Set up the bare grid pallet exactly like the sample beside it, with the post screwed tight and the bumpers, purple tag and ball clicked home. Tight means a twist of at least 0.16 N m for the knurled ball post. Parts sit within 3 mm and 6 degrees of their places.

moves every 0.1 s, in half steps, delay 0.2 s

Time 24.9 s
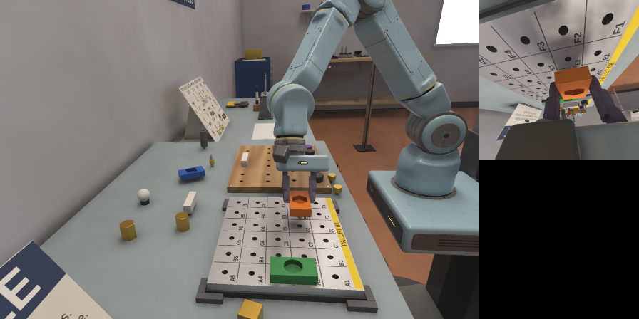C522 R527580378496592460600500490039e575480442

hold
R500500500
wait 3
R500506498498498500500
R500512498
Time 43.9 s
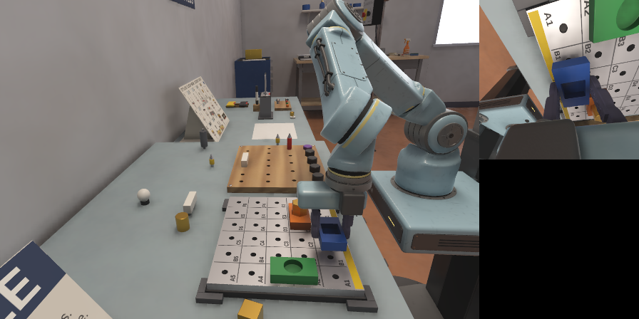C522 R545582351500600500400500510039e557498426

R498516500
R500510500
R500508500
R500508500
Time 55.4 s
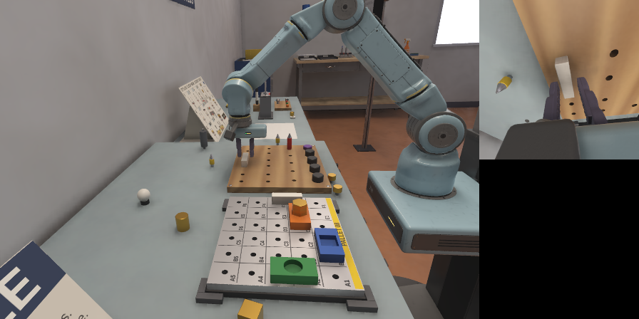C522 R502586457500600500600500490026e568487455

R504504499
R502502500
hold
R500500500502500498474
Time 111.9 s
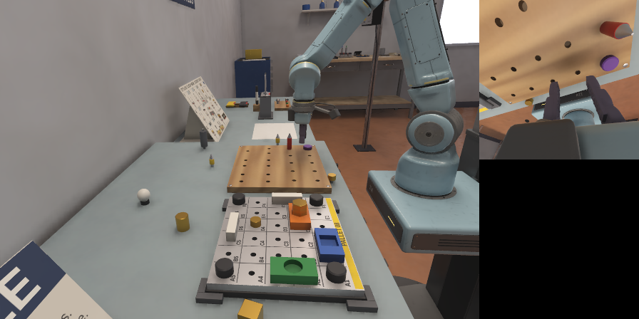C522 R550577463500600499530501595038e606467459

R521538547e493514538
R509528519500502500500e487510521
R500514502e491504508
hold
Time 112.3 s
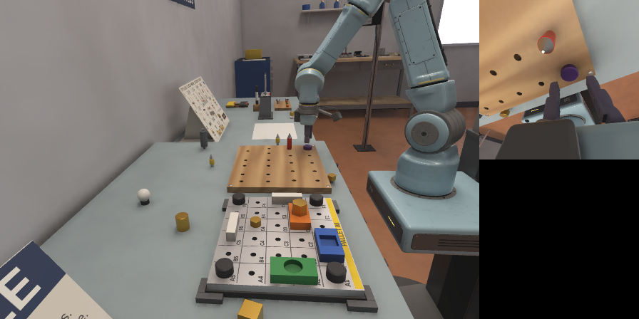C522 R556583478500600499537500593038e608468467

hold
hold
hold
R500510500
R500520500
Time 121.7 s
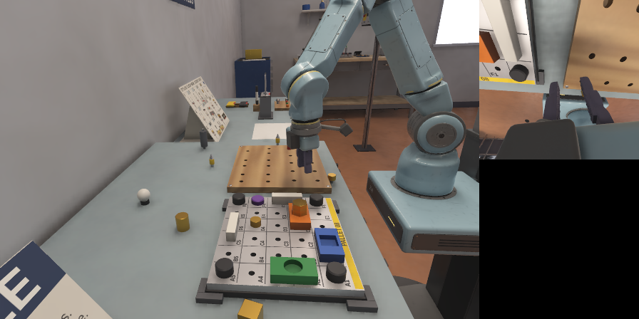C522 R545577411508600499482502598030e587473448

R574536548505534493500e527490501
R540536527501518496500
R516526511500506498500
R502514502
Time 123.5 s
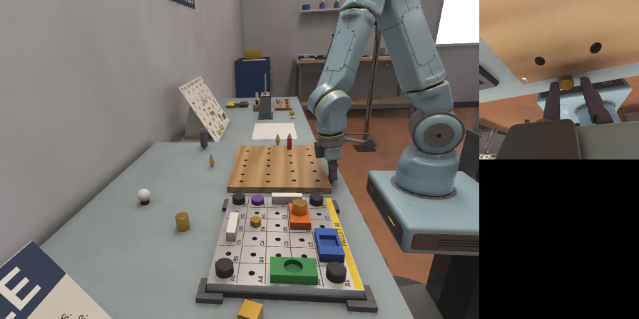C522 R564590424514599498511500599030e593470451

R500500500502500500483
hold
hold
hold
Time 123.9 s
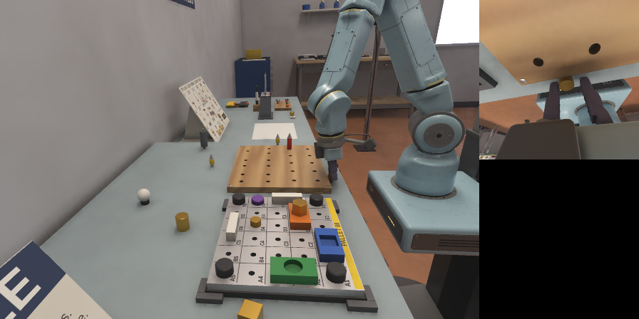C522 R564591424514599499511500599027e592471451

hold
hold
R500498500500500500490
hold
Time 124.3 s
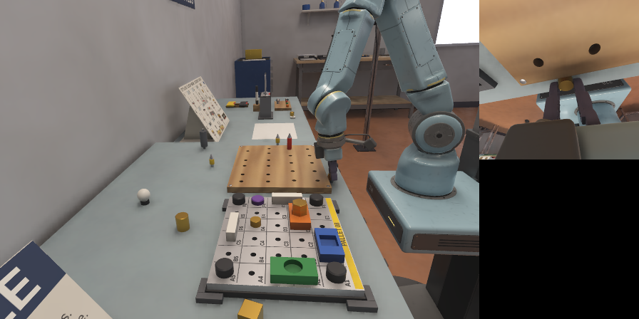C522 R564591424514599499511499599020e592471450

R500500500
hold
hold
hold
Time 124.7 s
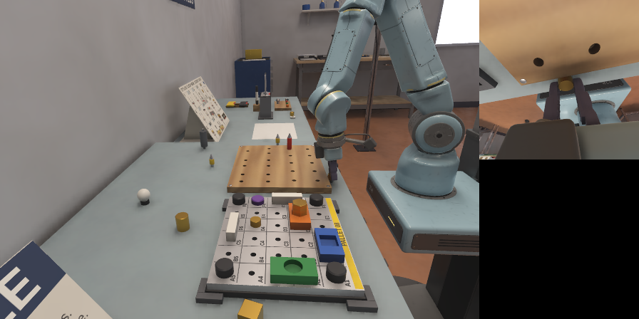C522 R564591424514599499511499599020e592471450

hold
R500484500
R500466498
R494448487
R484434468
R470430438
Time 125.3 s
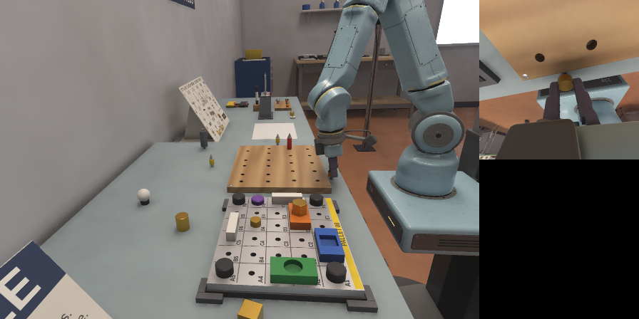C522 R564587424514599499511499599020e596469450

R457432410
R449454397
R446478394
R444494392498500500500
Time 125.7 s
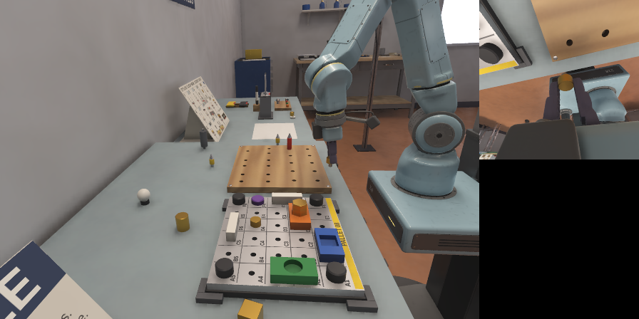C522 R558572411514599499511499599020e602466445

R446498394498498500500e419540468
R448500394
R446504392
R446514392
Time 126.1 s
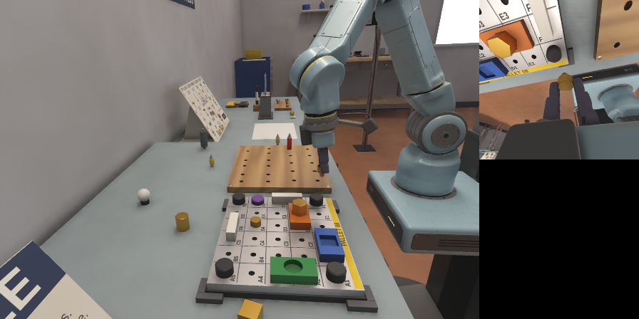C522 R546569388514599499511499599020e586473439

R449526397
R458542416
R469552439
R482542469
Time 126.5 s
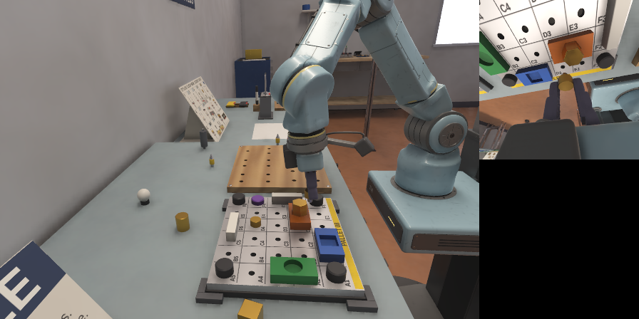C522 R534572365514599499510499599020e570485425

R494524491
R500510500
hold
hold
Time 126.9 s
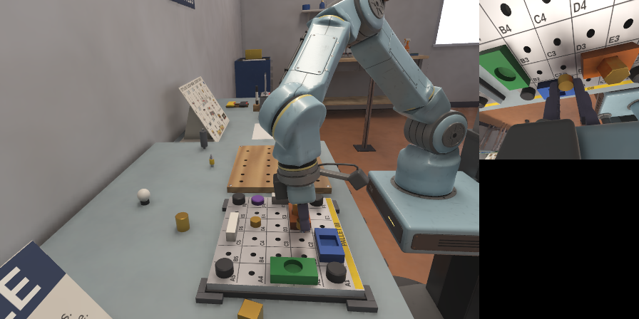C522 R530580356514599499510500599020e564493418

R500500502
hold
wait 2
R500508500
R500516500500500498500
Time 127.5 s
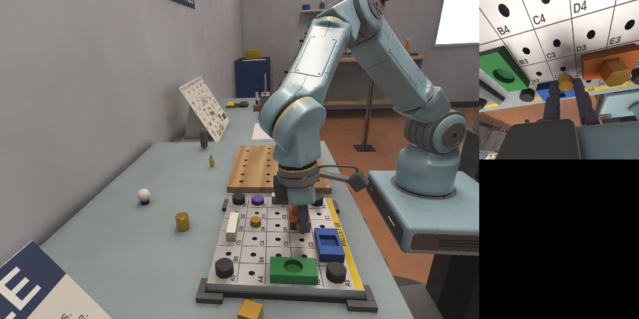C522 R530581356514599499510500599020e564493418

R500516500
R498512500
R500508500
R500508500
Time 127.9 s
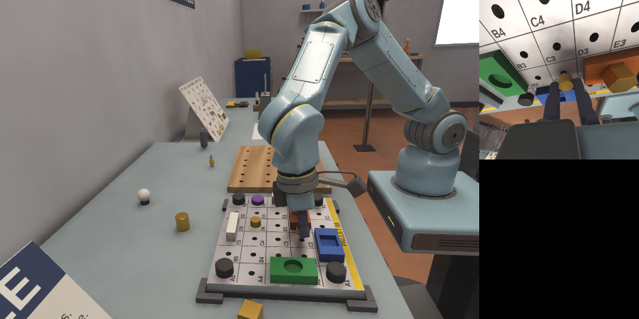C522 R530584356515599499510500599020e563494417

R500508500e493506505
R500512500
R500512500
R500510502
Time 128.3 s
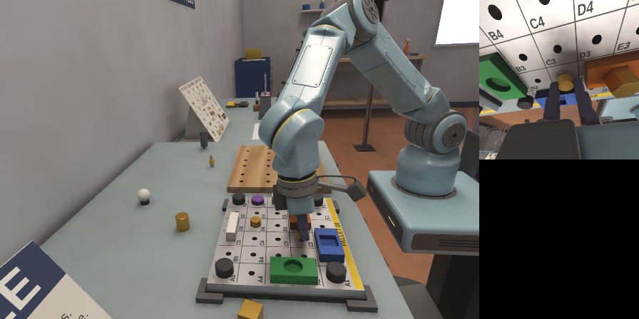C522 R530586356515599499510500599020e562495418

R500506502
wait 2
R500504500500500500510
R500504502500500500507
hold
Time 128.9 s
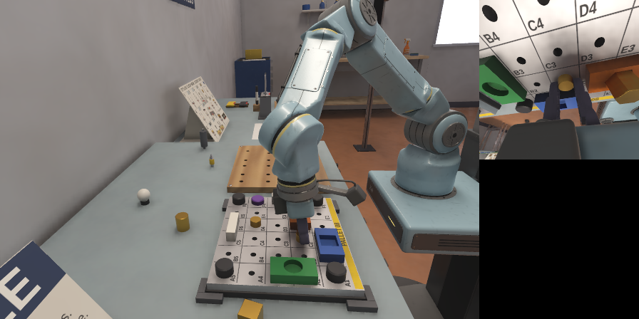C522 R530587356515599499510500599020e561496417

hold
R500500502
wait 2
R500498500
R500494498
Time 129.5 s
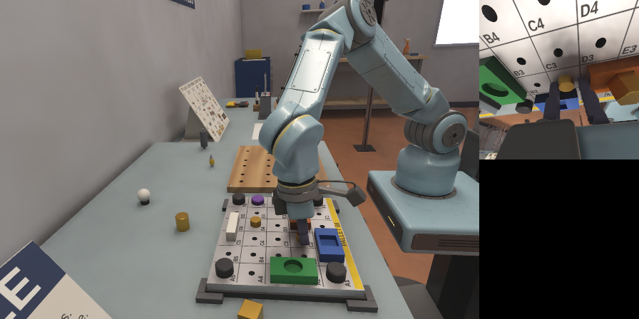C522 R530588356515599498510500599027e561496417

R500482498
R500468498500498500500
R496454491498492500500
R488450480498482502509
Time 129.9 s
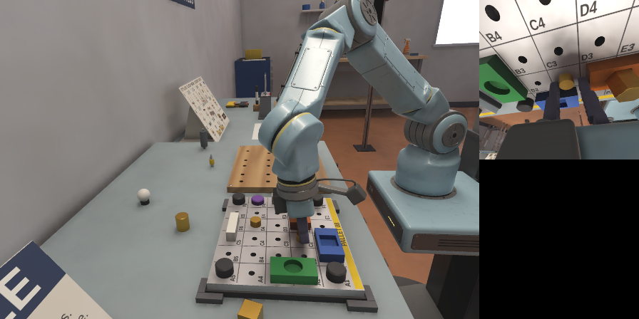C522 R530586356515599499510500599027e561495417

R478466459497462505500
R469488441493444507500
R461500432494434509500
R461500430494432509500
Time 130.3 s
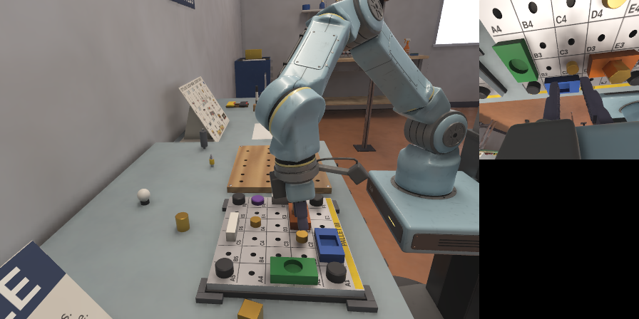C522 R528576351513599499494502600035e563495415

R460500428496430509500
R459502430496430509500
R457504431497428509500
R457508433497432509500
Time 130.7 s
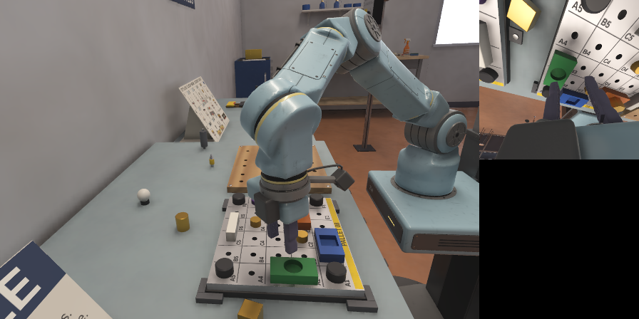C522 R519576336507600500445504584036e558506403

R466522445499444508500
R474534460499458506500
R484534479498478502500
R495524493
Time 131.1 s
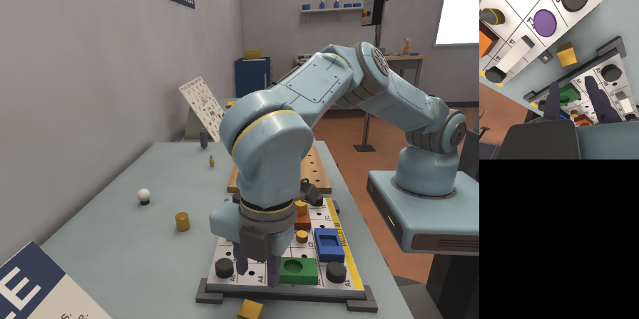C522 R511578322501600500412501547036e558521388

R498512500500500502500
hold
hold
hold
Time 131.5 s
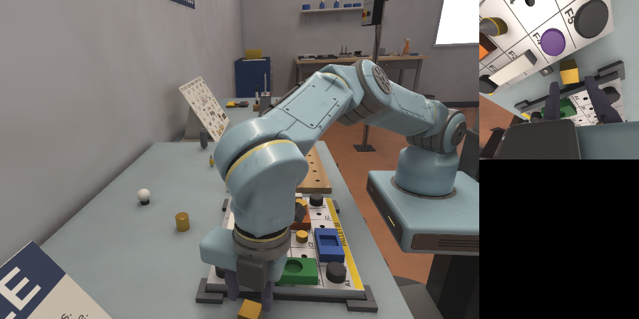C522 R509584319500600500407500538036e557526385

hold
R498510500
R496520501500498500500
R498526500
R500524500
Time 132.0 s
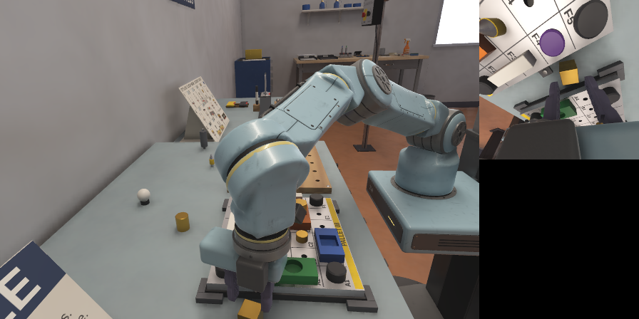C522 R509584319500600500408500538036e557526385

R500522500
R498522500e491514506
R496516501
R496508501
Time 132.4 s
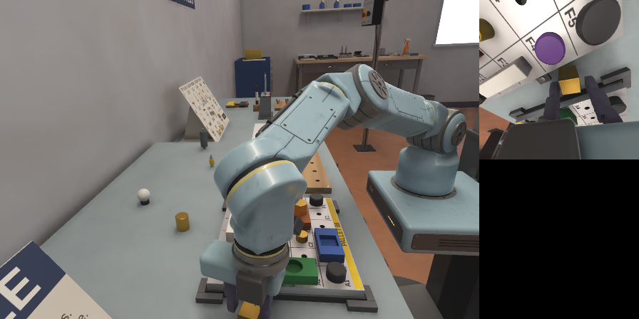C522 R508590319500600500407500537036e556528385

R498504500
hold
hold
R500500500500500500483
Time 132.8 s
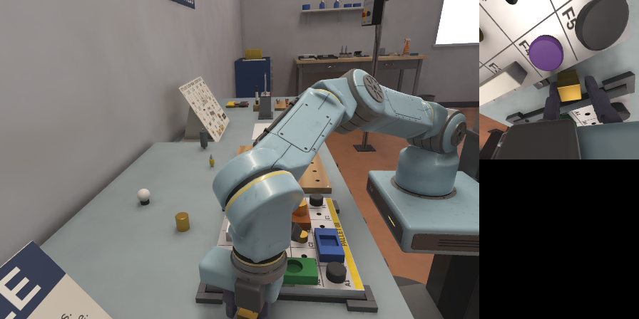C522 R508592319500600500407500537036e555530385

hold
hold
hold
hold
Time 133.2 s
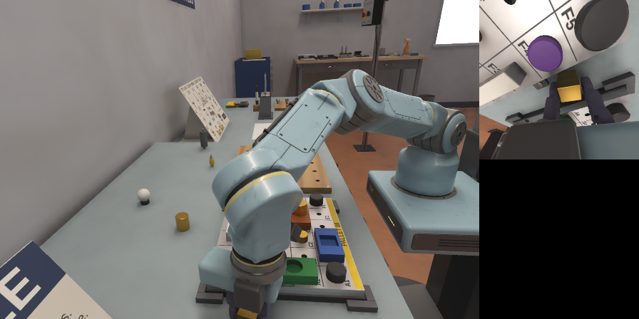C522 R508592319500600500407500537028e555530385

hold
hold
hold
R500484500
R500464502
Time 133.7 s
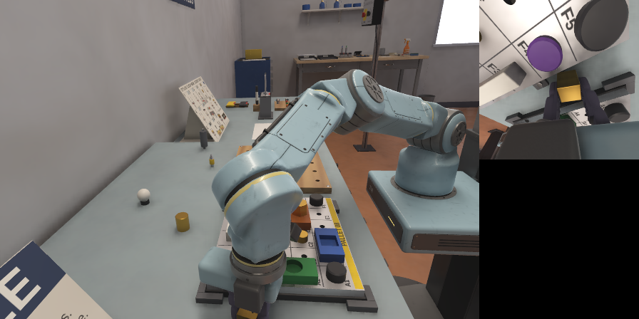C522 R508592319500600500407500537027e555530385

R505442505
R512430510500498500500
R529432525500492500500
R546442542500490500500
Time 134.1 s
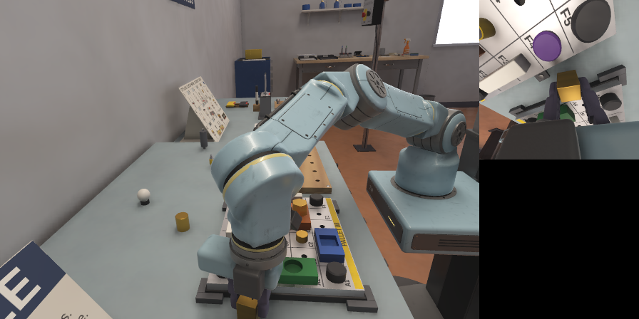C522 R508585320500600500407500537027e556527386

R556454553500488500500
R561472556500486500500
R566488559502484500500e514434575
R573494566502484500500
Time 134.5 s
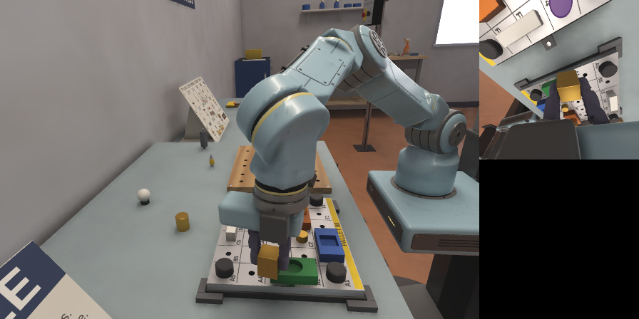C522 R517573328500600500405500531027e559509398

R580496573500482500500
R578506573500482498500
R566522563500484498500
R549532544500488500500
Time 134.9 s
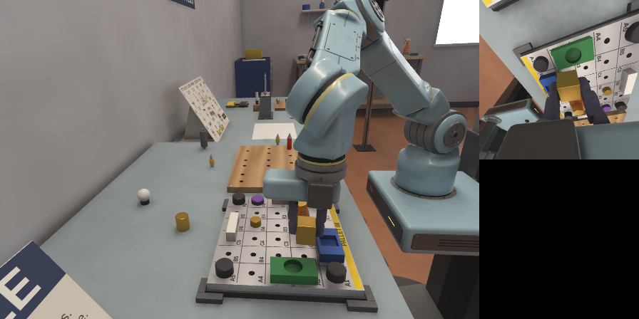C522 R533571342499600500402499518027e563494414

R524526522
R505518505
hold
hold
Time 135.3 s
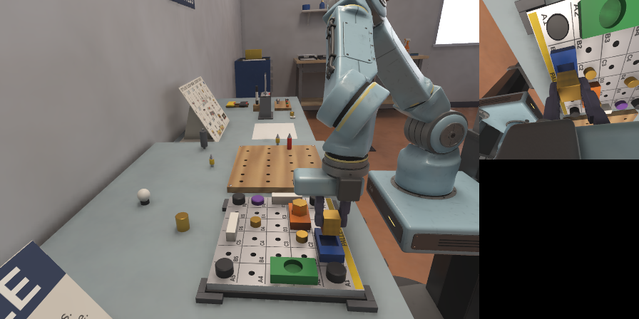C522 R544576352499600499400500510027e567489422

hold
hold
hold
R500506498
R499514496502500498500
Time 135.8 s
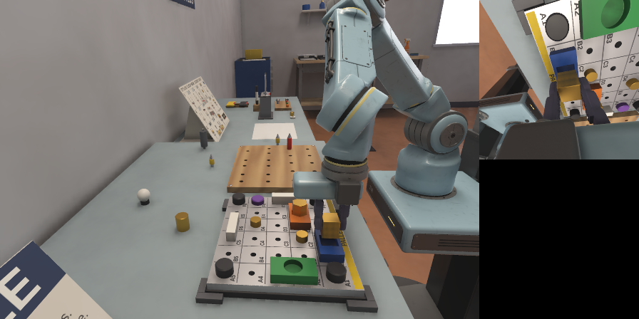C522 R543578352500600500400500510027e566489422

R500514498
R500508500
R500506500
R500508500
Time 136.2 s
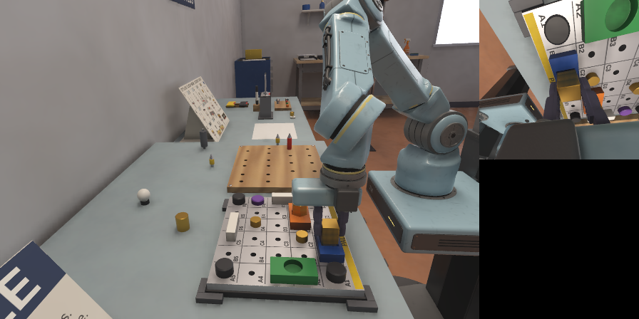C522 R543580352501600500400501510027e565491421

R500508500
R500508500
R500510500
R500508500
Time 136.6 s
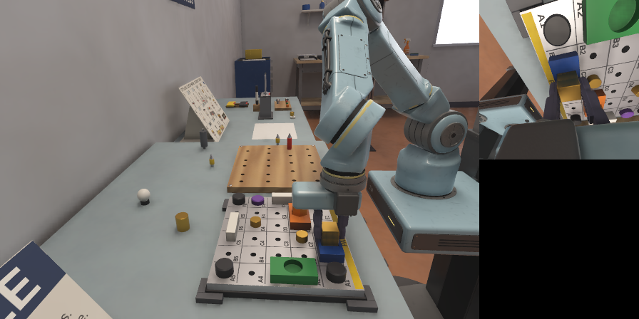C522 R543582352501600500400501510027e564491421

R500504500
hold
hold
R500504500500500500510
R500504500500500500506
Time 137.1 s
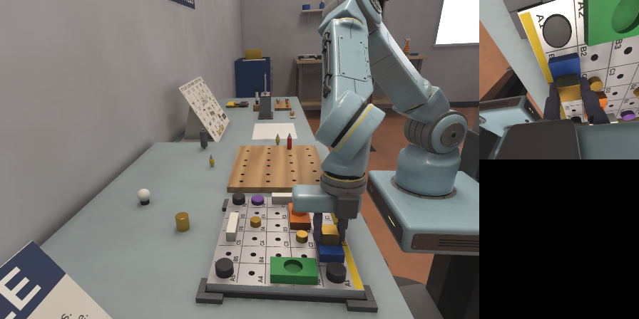C522 R543583352500600500400500510027e564492420

hold
hold
hold
hold
R502498500
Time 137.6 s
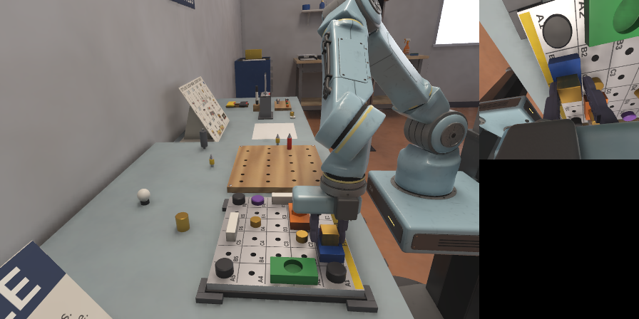C522 R543584352500600500400500510033e564492420

R502494500
R502482500
R500466500e508490513
R492448503
R479436510500500500503
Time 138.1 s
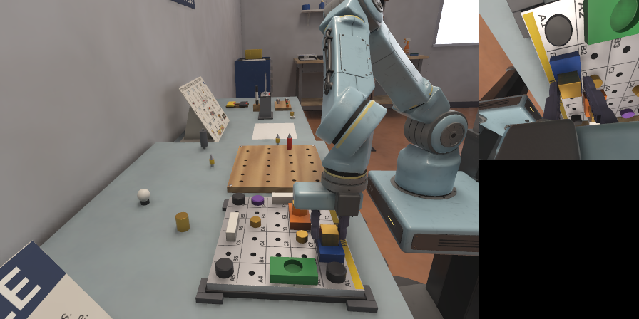C522 R544581351500600500400500510033e565491420

R447450522
R415474534
R396492541
R392496544
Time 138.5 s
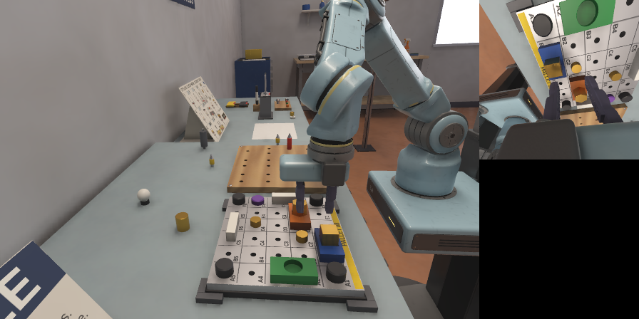C522 R535570355500600500400500510036e567488424

R387500547e458540516
R389502547500502500500e457546512
R388502545e460548503
R386504545e458554495
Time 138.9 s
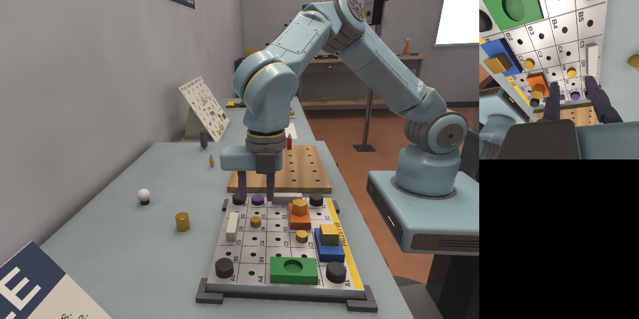C522 R511569365501600500400501510036e559495428

R388522545
R392540542
R409556535500502502500
R434562526
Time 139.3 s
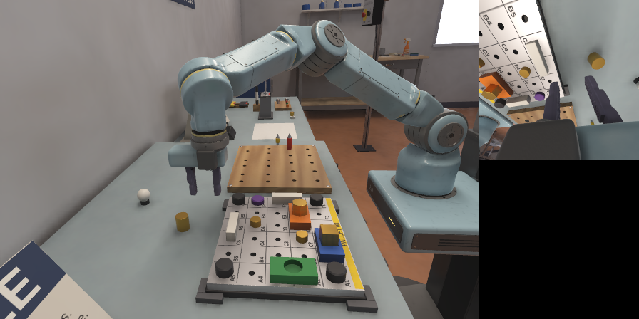C522 R486572375501600500401501511036e550508427

R466546514
R488526502
hold
R500504498
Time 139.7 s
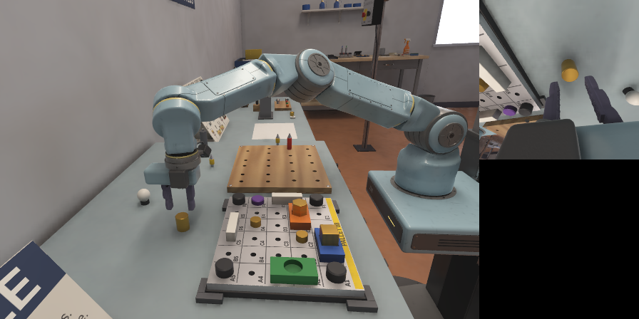C522 R474583380500600500401500511036e542522424

hold
hold
hold
R498510500
R498520500
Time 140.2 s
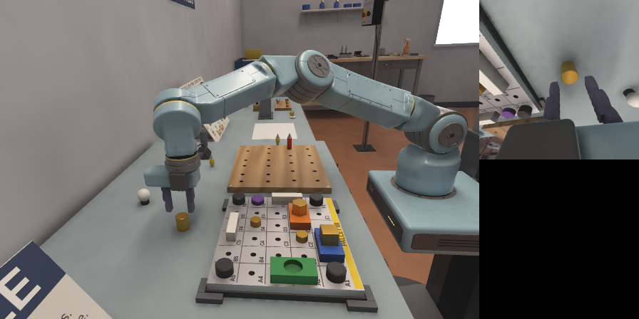C522 R474584379500600500401500512036e542523424

R498526500
R498524500
R500524500
R500522500
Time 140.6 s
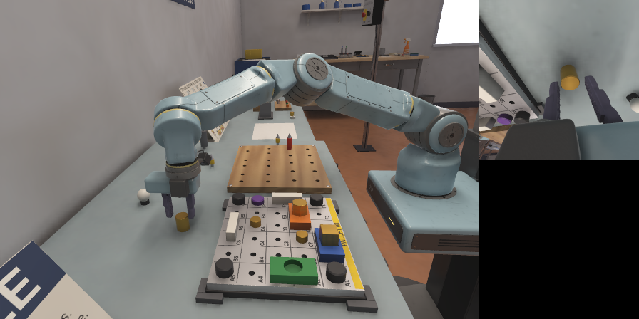C522 R473588379500600500401500511036e541524424

R496514501
R494510499
hold
hold
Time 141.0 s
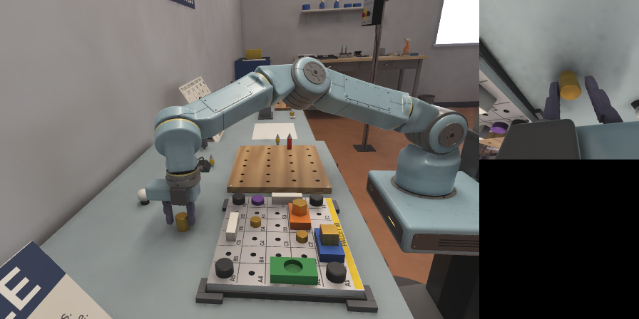C522 R473592380500600500401500512036e540526424

hold
R500500502500500500483
hold
hold
hold
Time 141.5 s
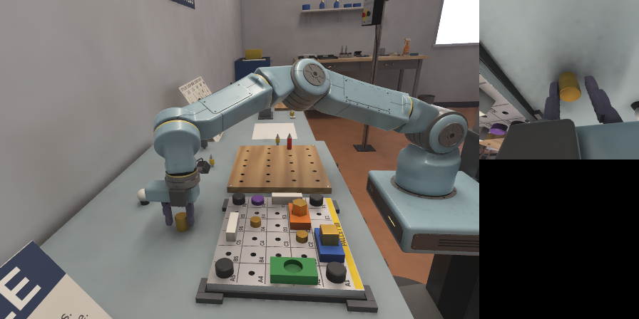C522 R473593379500600500401500511035e540527424

hold
hold
R500500498500500500490
hold
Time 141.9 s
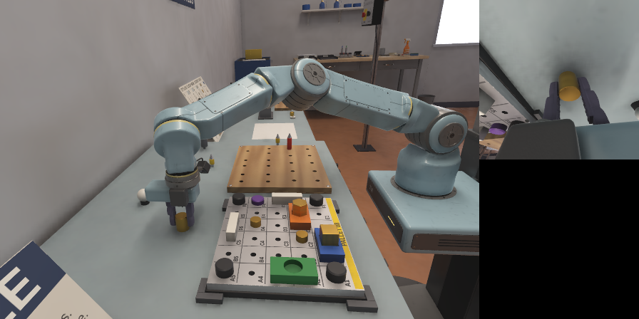C522 R473593380500600500401500512027e540527424

hold
hold
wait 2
R502484500
R506466497500498500500
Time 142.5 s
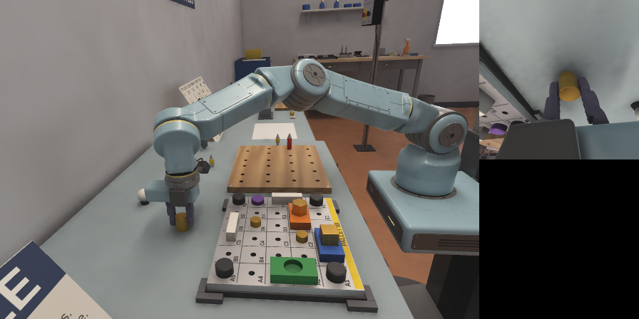C522 R473593379500600500401500511027e540527424

R525446481498490500500
R547430465500478500500e523448504
R570424449500470500500
R584430436500464500500
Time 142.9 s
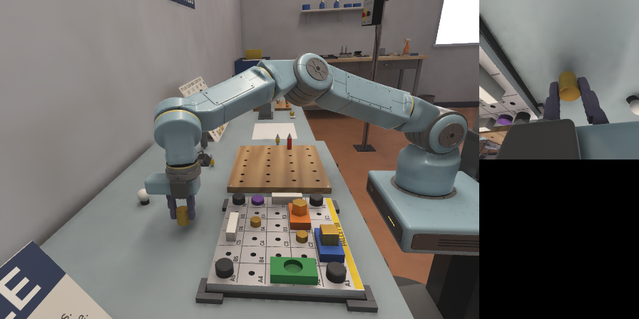C522 R475586378500600500400500508027e542523424

R589448431500460500500
R591468431500460498500
R589486431502460498500
R591494429500460500500
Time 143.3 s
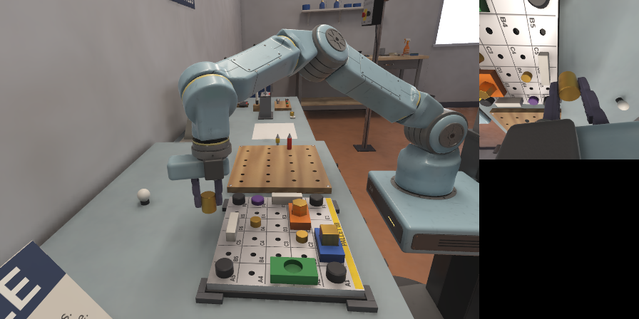C522 R492571364499600500402499481027e550509422

R589502429500460500500e518484478
R584508434500462500500e512492475
R573524442500466500500e508500474
R554534460500476500500
